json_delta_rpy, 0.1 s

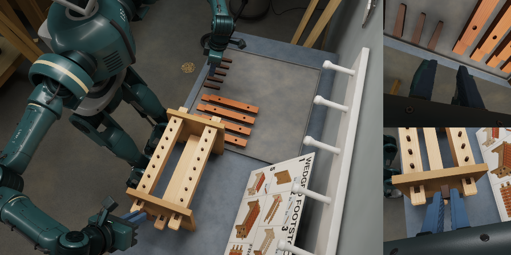R 411 -469 1081, 21 64 -74, 97 -2 26, 11. L 389 153 963, -14 -9 -99, 19 -98 6, 30. Base. Camera 663 -594 1863, -24 46 -86, 93 37 -7

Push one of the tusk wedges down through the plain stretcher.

{"right": {"position": {"x": 0.4, "y": 1.7, "z": -20.0}, "rotation": {"roll": 0.2, "pitch": 0.2, "yaw": -0.1}, "grip": 0.00}, "left": {"position": {"x": -4.0, "y": 5.2, "z": -17.4}, "rotation": {"roll": 0.6, "pitch": -1.9, "yaw": -2.3}}}
